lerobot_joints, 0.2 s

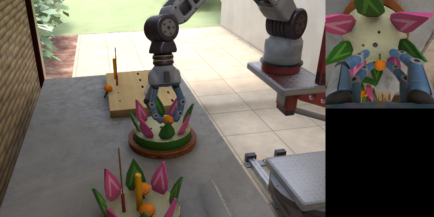R joints -32 48 74 15 52 -157, 868 421 915, 0 24 -97, -100 0 0, 44, tips 18 -30 146, 18 30 146, -18 22 149, -18 -21 149. Torso joints 392. Base. Camera 1037 1342 1379, -15 -89 -43, -98 18 -2
{"j1.pos": -31.9, "j2.pos": 48.3, "j3.pos": 73.8, "j4.pos": 15.2, "j5.pos": 51.6, "j6.pos": -156.9, "grip.pos": 35, "thumb_x.pos": 18.4, "thumb_y.pos": -30.1, "thumb_z.pos": 146.4, "index_x.pos": 18.4, "index_y.pos": 29.9, "index_z.pos": 146.1, "middle_x.pos": -18.4, "middle_y.pos": 22.2, "middle_z.pos": 149.5, "ring_x.pos": -18.4, "ring_y.pos": -21.2, "ring_z.pos": 149.2, "t1.pos": 392.3, "forward.pos": 0.0, "left.pos": 0.0, "turn_left.pos": 0.0}

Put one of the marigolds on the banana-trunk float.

{"j1.pos": -31.9, "j2.pos": 48.6, "j3.pos": 74.2, "j4.pos": 15.3, "j5.pos": 50.9, "j6.pos": -157.1, "grip.pos": 35, "thumb_x.pos": 18.4, "thumb_y.pos": -29.5, "thumb_z.pos": 146.5, "index_x.pos": 18.4, "index_y.pos": 30.1, "index_z.pos": 146.2, "middle_x.pos": -18.4, "middle_y.pos": 16.5, "middle_z.pos": 148.0, "ring_x.pos": -18.4, "ring_y.pos": -16.5, "ring_z.pos": 147.8, "t1.pos": 392.3, "forward.pos": 0.0, "left.pos": 0.0, "turn_left.pos": 0.0}
